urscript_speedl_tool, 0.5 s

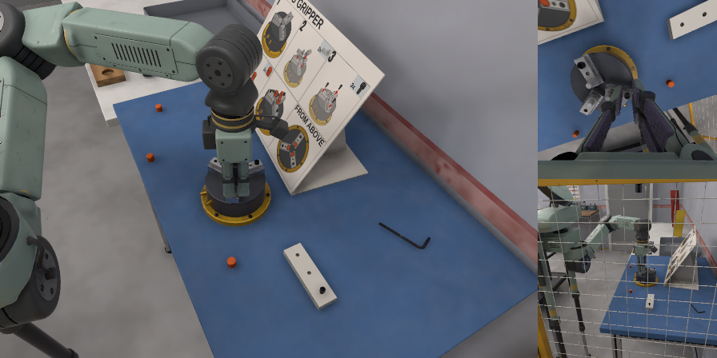R -41 498 424, 0 100 0, 9 0 -100, 15. Camera 601, 3 75 66, 100 -4 0

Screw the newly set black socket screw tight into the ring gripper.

speedl(in_tool([-0.006, 0.010, 0.000, 0.01, 0.01, 1.90]), a=5)
rq_move(240)
